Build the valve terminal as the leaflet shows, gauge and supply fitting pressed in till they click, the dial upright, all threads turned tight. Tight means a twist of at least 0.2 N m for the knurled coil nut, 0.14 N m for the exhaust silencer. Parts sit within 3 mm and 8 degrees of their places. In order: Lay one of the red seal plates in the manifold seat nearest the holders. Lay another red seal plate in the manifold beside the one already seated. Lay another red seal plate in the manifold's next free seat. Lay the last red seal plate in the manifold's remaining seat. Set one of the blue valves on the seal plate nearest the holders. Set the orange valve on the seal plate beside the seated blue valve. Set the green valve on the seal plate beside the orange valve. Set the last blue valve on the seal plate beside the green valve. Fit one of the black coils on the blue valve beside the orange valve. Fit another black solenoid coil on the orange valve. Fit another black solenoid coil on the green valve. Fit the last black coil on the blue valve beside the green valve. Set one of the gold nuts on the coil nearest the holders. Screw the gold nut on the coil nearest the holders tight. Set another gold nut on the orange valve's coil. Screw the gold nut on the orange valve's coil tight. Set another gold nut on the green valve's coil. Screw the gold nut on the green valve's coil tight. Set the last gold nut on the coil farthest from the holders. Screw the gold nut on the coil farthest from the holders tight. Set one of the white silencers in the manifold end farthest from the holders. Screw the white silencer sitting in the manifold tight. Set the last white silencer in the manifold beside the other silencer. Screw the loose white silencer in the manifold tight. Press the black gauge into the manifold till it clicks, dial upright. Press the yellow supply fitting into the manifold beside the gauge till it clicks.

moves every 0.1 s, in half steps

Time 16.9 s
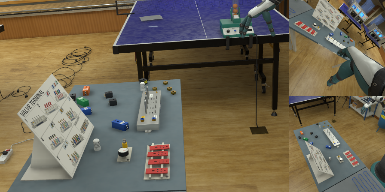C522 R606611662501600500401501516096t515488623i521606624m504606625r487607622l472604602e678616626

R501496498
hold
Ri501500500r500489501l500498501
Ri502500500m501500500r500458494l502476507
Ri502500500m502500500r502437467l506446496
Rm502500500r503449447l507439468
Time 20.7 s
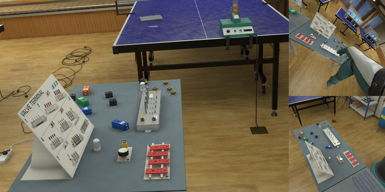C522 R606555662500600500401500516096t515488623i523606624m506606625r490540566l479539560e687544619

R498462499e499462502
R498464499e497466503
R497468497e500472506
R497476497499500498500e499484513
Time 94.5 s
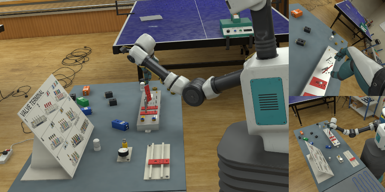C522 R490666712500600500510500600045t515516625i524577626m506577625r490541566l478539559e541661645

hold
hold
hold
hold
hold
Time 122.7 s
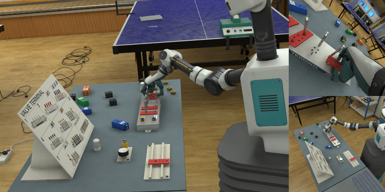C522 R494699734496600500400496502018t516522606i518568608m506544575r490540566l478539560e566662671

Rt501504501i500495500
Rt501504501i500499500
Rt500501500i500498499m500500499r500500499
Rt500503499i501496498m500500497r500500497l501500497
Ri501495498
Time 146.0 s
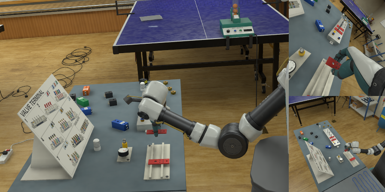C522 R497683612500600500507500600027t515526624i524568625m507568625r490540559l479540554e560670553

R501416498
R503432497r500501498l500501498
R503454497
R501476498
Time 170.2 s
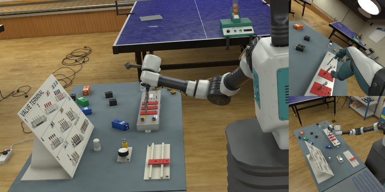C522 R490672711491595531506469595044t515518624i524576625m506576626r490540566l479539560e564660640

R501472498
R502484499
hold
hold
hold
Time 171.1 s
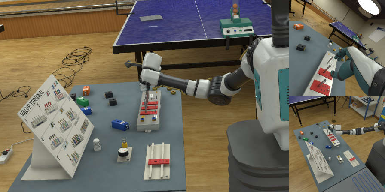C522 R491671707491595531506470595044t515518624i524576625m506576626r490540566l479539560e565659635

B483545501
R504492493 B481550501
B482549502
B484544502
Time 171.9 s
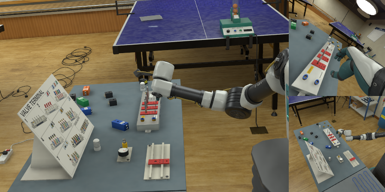C522 R501670670491594531505469595044t515518624i524576625m506576626r490540566l479539560e575658601

hold
hold
hold
hold
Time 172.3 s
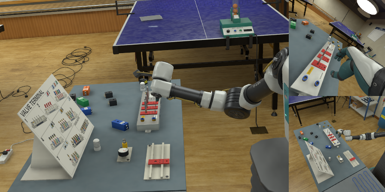C522 R501671672491595531505470595044t515518624i524576625m506576626r490540566l479539560e574659602

hold
hold
hold
hold
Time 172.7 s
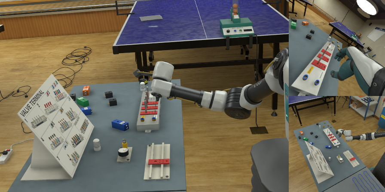C522 R501670671491595531505469595044t515518624i524576625m506576626r490540566l479539560e575659602

hold
R503496497
R503498497e501494498
Re500486494
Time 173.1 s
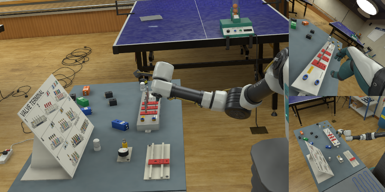C522 R501671671491595531505469595044t515518624i524576625m506576626r490540566l479539560e575658601

Re501480489
Re501476487
Re500474485
R501498498e500472485
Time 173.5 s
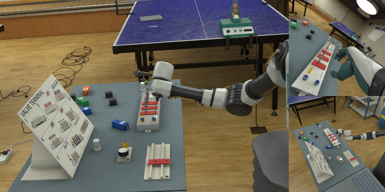C522 R501670671491595531505469595044t515518624i524576625m506576626r490540566l479539560e575653599

Re500470485
R501498498e500470485
R501496498e499472490
Re500478492
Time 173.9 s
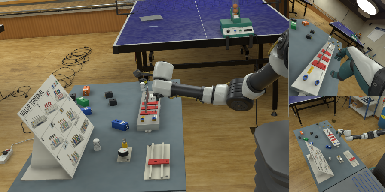C522 R501670671491595531505469595044t515518624i524576625m506576626r490540566l479539560e575647596

R501496498
R501494498e499492498
hold
hold
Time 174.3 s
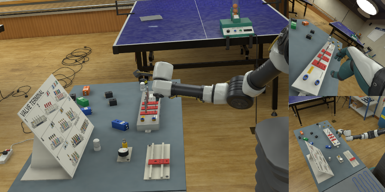C522 R501670671491595531505469595044t515518624i524576625m506576626r490540566l479539560e575645595

hold
hold
hold
R501494481498500501500
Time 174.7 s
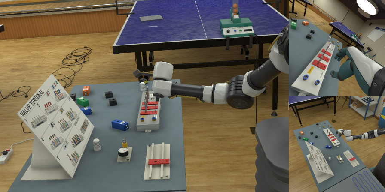C522 R501670671491595531505469595044t515518624i524576625m506576626r490540566l479539560e575646595

R502494460496500499500
R501496427493500498500
R500494399491502496500
R497494383489502497500
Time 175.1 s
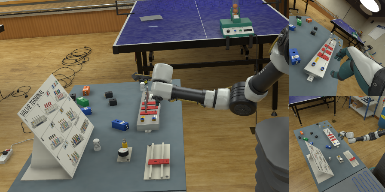C522 R501670654492596526506475597044t515518624i524576625m506576626r490540566l479539560e576650591

R496494377487502497500
R497496374486500495500
R497496374486500495500
R498494376486502495500
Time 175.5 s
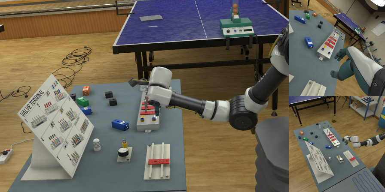C522 R500670627495599516506484599044t515518624i524576625m506576626r490540566l479539560e573657577

R497494374486502495500
R498494376486500495500
R498498376486500495500
R497506381487502497500
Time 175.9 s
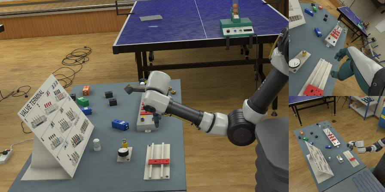C522 R499671600498600507506493600044t515518624i524576625m506576626r490540566l479539560e567661557

R498518391489502497500
R499544413491500496500
R500566438493500498500
R501570465496500499500
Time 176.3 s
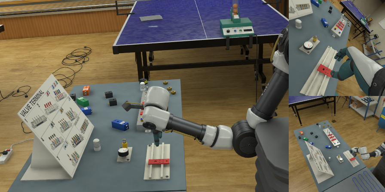C522 R498680584500600501507499600044t515518624i524576625m506576626r490540566l479539560e568663541

R500560485
R501544496
R501526498
R501508498
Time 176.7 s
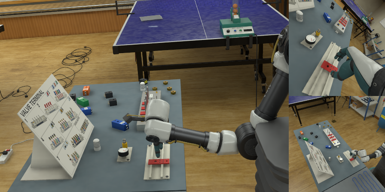C522 R498690582500600500507500600044t515518624i524576625m506576626r490540566l479539560e571665540

R501500498
hold
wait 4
R495498497t500504500i500499500m500498499
R489504497500502500500t501509499i499497500m500495499r500500498l500501498
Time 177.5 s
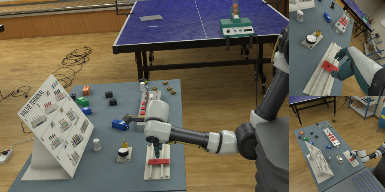C522 R497691582500600500507500600043t515518624i524576625m506576625r490540566l479539560e571665540

R489518497t500504499i500499500m500498499r499500500l500500499
R493530496t500498500m500501500l500500501
R499534496r500500501l500500501
R501530498
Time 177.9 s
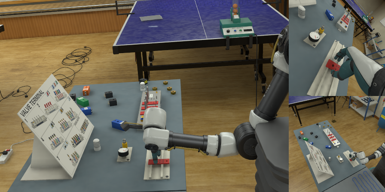C522 R495697582500600500508500600039t515520624i524575625m506575625r490540566l479539560e570664540

R502520499
R502510499
R501504498
hold
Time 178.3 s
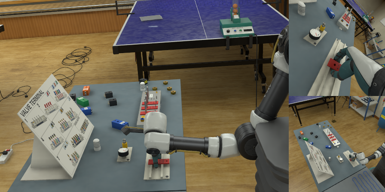C522 R496701582500600500508500600041t515519624i524575625m506575625r490540566l479539559e571665540

hold
hold
Rt500512500i500489500m500489500
hold
Rt500512500i500489500m500488500
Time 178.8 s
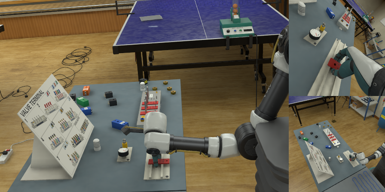C522 R496701582500600500508500600028t515525625i524568626m506568626r490540566l479539559e571665540

Rt500503499i499501499m500501499
Rt501510497i499498499m500498498r500501498l500500498
Rt502517495i499495498m499495497r500500497
R502490499i499493498m499493497l501500497
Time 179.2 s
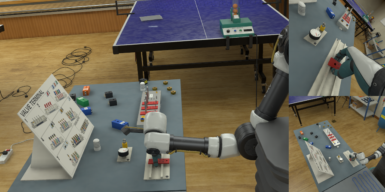C522 R496701582500600500508500600027t515527624i524570625m506569625r490540564l478539558e571665540

R502476499t501516496i499490498m500490497r500500497
R502454499r500500497l501501498
R502430499r500500497l501500498
R502412506t501517495m499492497r500500497l500500498
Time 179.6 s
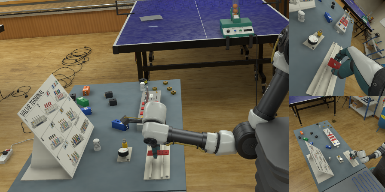C522 R495690582500600500507500600027t515526624i524568625m507568625r490540560l479540555e569664540

R503404518
R505410542i499492498r500501497l500500498
R506426569
R507448594
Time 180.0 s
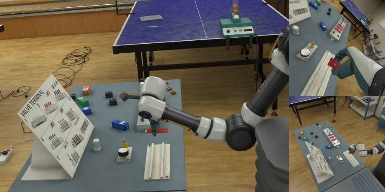C522 R496673594500600500508500600027t515526624i524568625m506568625r491541558l479540553e564661548

R505472611r499501499l500501499
R508488620500498500500
R508494620
R508494620m500492498r500501499l500501499
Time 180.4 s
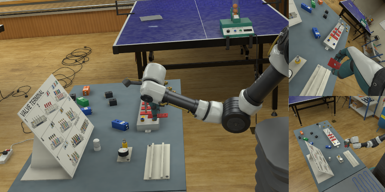C522 R498671620500600499507501600027t515526624i524568625m506568625r490542557l478541552e566656571

R505496619
R506496621
R506496623501498502500
R508496614
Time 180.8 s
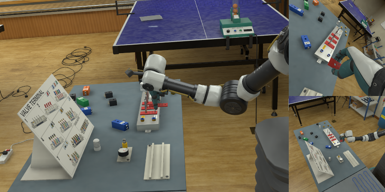C522 R499671647500600499506501600027t515527624i524569625m506568625r490542556l478541551e568647588

R506496600
R504496578
R503496549
R502496524
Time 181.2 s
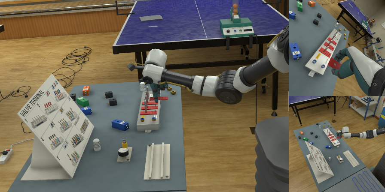C522 R500671662500600499506501600027t515527624i524569625m506568625r490542556l478541551e566640595

hold
hold
R501496498502500499500
R501496498
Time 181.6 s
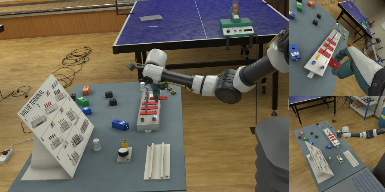C522 R500671663500600500506500600027t515527624i524568625m506568625r490542556l478541551e566639595

hold
B500498500
B502492500
B504482500
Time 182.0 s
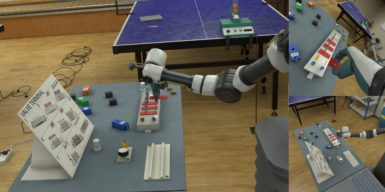C522 R499670664500600500506500600027t515527624i524568625m506568625r490542556l478541551e565639596

B506473500
B507465500
B509458500
B510452500
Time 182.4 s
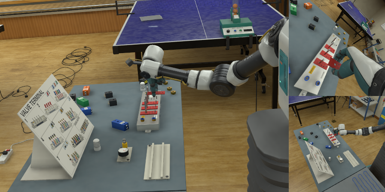C522 R497671682500600500506500600027t515527624i524568625m506568625r490542556l478541551e563639611

B510449500
B511448500
B511448500
B510449500
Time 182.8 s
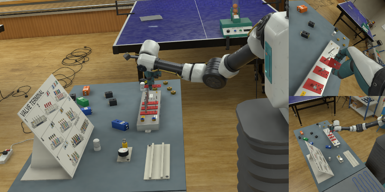C522 R493671705500600500506500600027t515527624i524568625m506568625r490542556l478541551e560639634

B510452500
B509457500
B508463500
B506470500
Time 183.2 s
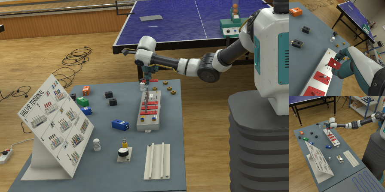C522 R490671723500600500506500600027t515527624i524568625m506568625r490542556l478541551e557639654

B504478499
B502488500
hold
hold
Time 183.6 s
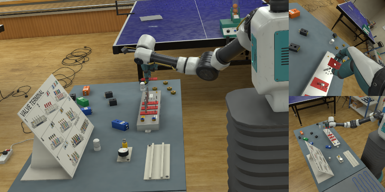C522 R490671728500600500506500600027t515527624i524568625m506568625r490542556l478541551e556640660

hold
hold
hold
hold
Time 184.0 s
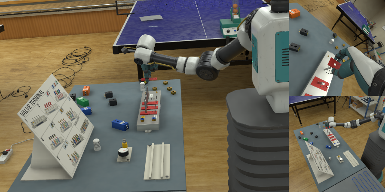C522 R490671728500600500506500600027t515527624i524568625m506568625r490542556l478541551e556639660

hold
hold
R502500491
R501508489
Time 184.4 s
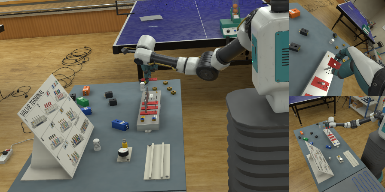C522 R490672727500600500506500600027t515527624i524568625m506568625r490542556l478541551e556639660

R500514492
R501516496
R503514497
R503508497
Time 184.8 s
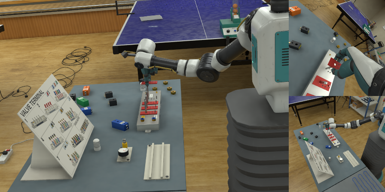C522 R490676726500600500506500600027t515527624i524568625m506568625r490542556l478541551e556641659

hold
hold
Rt500516496m500491497r500501500
hold
hold
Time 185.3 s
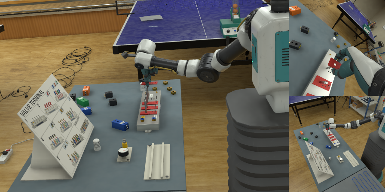C522 R490676726500600500506500600027t514526624i524568625m506568625r490543556l478541551e556641658

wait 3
Rt502517495
hold
hold
R501496496
R500498492502502499500
